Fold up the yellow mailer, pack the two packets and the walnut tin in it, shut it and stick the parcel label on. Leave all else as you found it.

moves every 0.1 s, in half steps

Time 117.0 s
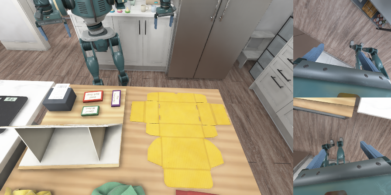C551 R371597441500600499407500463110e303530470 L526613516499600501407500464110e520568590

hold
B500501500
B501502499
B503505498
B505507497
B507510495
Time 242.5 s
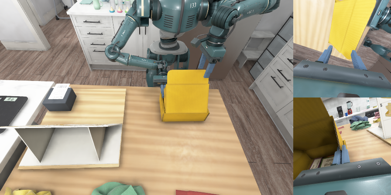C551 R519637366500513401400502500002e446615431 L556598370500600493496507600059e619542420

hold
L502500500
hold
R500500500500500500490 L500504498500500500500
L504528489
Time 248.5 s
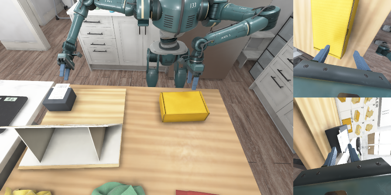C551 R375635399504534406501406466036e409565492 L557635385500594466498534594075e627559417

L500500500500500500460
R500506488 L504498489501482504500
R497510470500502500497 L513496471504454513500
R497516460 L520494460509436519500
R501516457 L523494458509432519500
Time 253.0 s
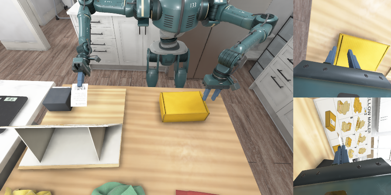C551 R415620367505534406501406466000e408569487 L572631358494599486400493494035e630566417

R547504478
R562502473
R579506473
R591506474
R600504481
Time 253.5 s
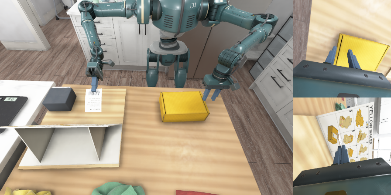C551 R432621361505534406501406466000e408575479 L572631358494599486400493494035e630566417

R604504489500500502500
R607502494
R607504498498500502500
R606504500
R604502503
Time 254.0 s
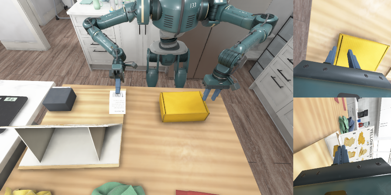C551 R464623359504534406503406466000e412593469 L572631358494599486400493494035e630566417

R606502502
R606504504
R605504507
R605502509
R605502511
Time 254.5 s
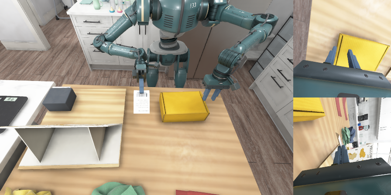C551 R489623361504534406503406466000e426613454 L572631358494599486400493494035e630566417

R604504515500498500500
R602504517
R602504517
R605502519
R605502519500500498500
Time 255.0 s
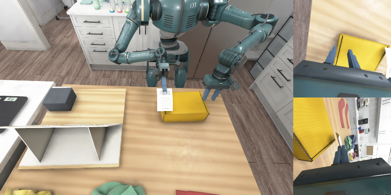C551 R521625366504534406503406466000e448627442 L572631358494599486400493494035e630566417

R603504519
R603504519e591520473
R580512517
R538526510500498498500
R507536505 L479504497502502500500
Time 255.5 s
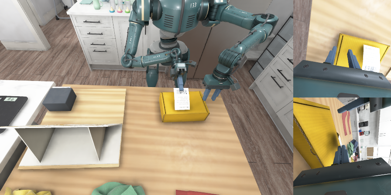C551 R540629369505534406502406466000e468633437 L572631358494599486400493494035e630566417

R497532505 L440510494504502497500
R499530508 L414514492505500495500e414508472
R498530511 L408516493507500493500e401504476
R498530512 L410516493507500493500
R500528512 L410516493505500495500
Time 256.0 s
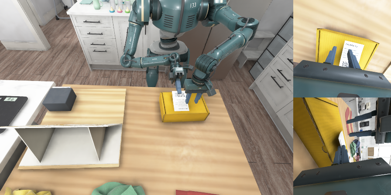C551 R540637372506534406502406466000e466636441 L549635356499600492400499494035e607569411

R500522510 L430524494504500497500
L467538497
L494542499
L502536500
L500522500
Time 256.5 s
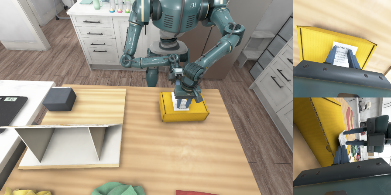C551 R539639373505534406502406466000e465636443 L542643356500600493400500494035e596575410

R500500500
hold
hold
R500500500500500500512 L500508498
hold
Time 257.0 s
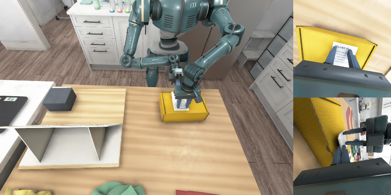C551 R539639373505534406502406466008e465636443 L542643356500600493400500494035e596576410

hold
hold
R498498514
R497494541
R496498561502500500488
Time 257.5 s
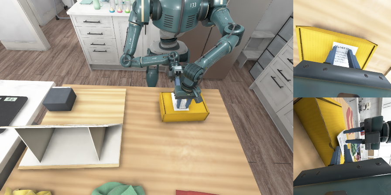C551 R539639377505534406502406466012e465637444 L542644356500600493400500494035e596576410

R495506568e492514526
R497526553e490512524
R498554523
R499558492 L499506508
R501536471 L498506525
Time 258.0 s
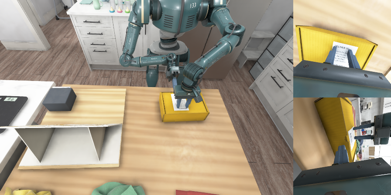C551 R538648386505534406502406466000e462640451 L542644356500600493400500494035e596576410

R503514471e505498495 L497506543e528486499
Re503496491 L498506551
L497506553
R499500496 L497504553
L497504553
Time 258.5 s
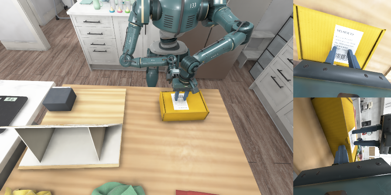C551 R539649384505535406502406465000e463640449 L541644370500600492400500494035e604572410

L496504551
L498502537
L499502518
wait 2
L500506500
L500508500
hold
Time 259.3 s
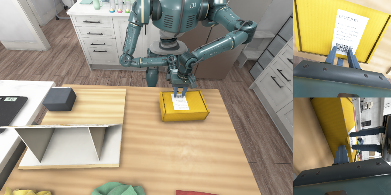C551 R539649383505535406502406466000e463640449 L541644376500600493400500494035e607572410

L500510500
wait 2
R487468504502500500540 L504468499500500500535e504476501
R471436507506502499540 L514430502e519456505
R453436496517506495540 L543420501496500503500e555452513
R437454478529510489540 L572442506495500505500e583466521
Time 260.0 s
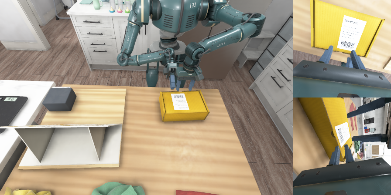C551 R531638383504543410497410457021e459637447 L547632377499600492400499495060e613565412

R430462467532512486540 L590460505495500507500e600478530
R426462468533512488540 L594468506495500507500e602484538
R424462468531512489535 L595470508493500507500e597484545
R423462466531512489500 L595470508495498507500
R423464466533512488500 L597470508495498507500
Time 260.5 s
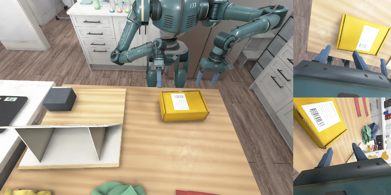C551 R510627374502567426481427434066e451629442 L573623379492599486401491494070e640560423

R425464466533510488500 L597472508495500507500
R426462468531510489500 L595472508495500505500
R430464469529510489500 L588474507495500505500
R456478481517506493500 L556484505
hold
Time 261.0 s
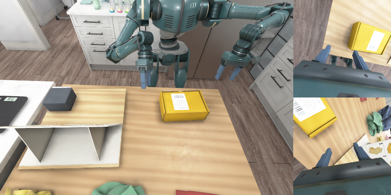C551 R495619368504582443470446421069e446621436 L593617380487597482401486495070e658562438

hold
hold
hold
hold
hold
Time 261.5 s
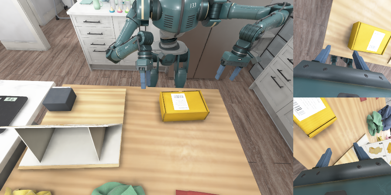C551 R495619368504582442470446421069e446621436 L593617380488598482401486495070e658562438

hold
hold
hold
hold
hold
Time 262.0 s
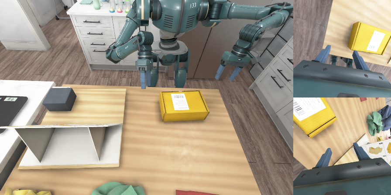C551 R495619368504582442470446421069e446621436 L593617380488598482401486495070e658562438

done
